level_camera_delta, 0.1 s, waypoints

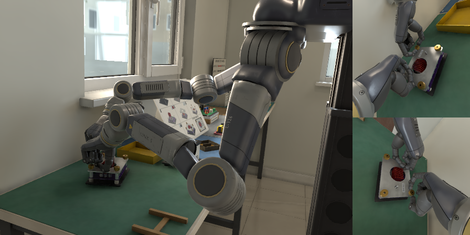R -227 344 924, 0 100 0, -54 0 -84, 5, tips 9 33 105, 27 61 107, 7 45 70, -10 42 62, -22 40 56. L -205 348 820, -9 99 8, 73 12 -68, 0, tips 17 -41 104, 20 -51 106, 7 -45 63, -10 -43 56, -22 -42 51. Base. Camera 386, 1 21 98, 100 -5 0

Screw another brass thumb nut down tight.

R499500500500501499495t501507499i499492498m500500500r500500500l500500500 L501513498498500498500t501495500i501506498m500500501r500501501l500500500 B500500500
